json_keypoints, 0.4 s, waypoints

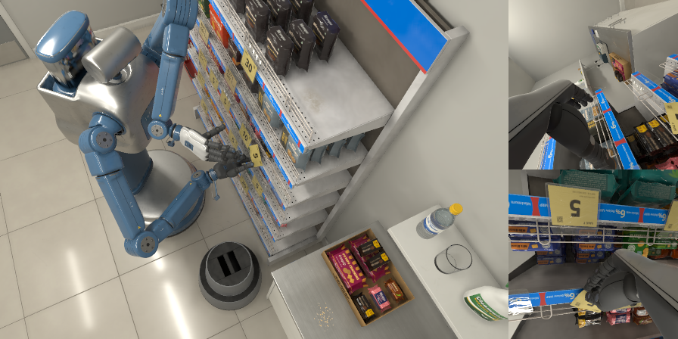R 648 18 951, 72 13 68, 26 86 -44, 0, tips 22 58 177, 34 73 178, 9 77 178, -14 61 80, -31 59 72. L 573 -77 1252, 73 65 -20, -67 74 -5, 136, tips 21 16 175, 30 -148 177, 6 -149 178, -18 -150 173, -40 -147 146. Camera 881 -805 2550, -12 44 -89, 94 33 4
{"right": {"points": [561.1, 2.4, 869.0, 645.0, 9.7, 955.1, 650.1, 26.9, 946.3], "thumb": [21.8, 58.2, 176.7], "index": [33.9, 73.1, 178.0], "middle": [8.9, 76.8, 177.9], "ring": [-14.2, 61.2, 79.5], "little": [-31.0, 59.1, 72.5]}, "left": {"points": [485.0, -156.0, 1275.3, 519.9, -19.9, 1247.6, 625.3, -134.9, 1255.8], "thumb": [21.4, 15.5, 175.3], "index": [29.9, -148.5, 177.0], "middle": [5.7, -149.0, 177.9], "ring": [-17.8, -149.9, 172.6], "little": [-39.9, -147.0, 145.9]}}

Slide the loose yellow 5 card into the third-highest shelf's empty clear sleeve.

{"right": {"points": [558.0, 6.0, 868.6, 641.7, 13.1, 955.0, 646.9, 30.9, 945.9], "thumb": [24.9, 75.1, 170.6], "index": [31.1, 62.9, 173.8], "middle": [7.9, 68.9, 173.9], "ring": [-14.4, 61.6, 79.1], "little": [-30.4, 59.0, 72.5]}, "left": {"points": [485.5, -155.6, 1276.5, 519.7, -19.6, 1247.3, 625.5, -134.4, 1254.9]}}
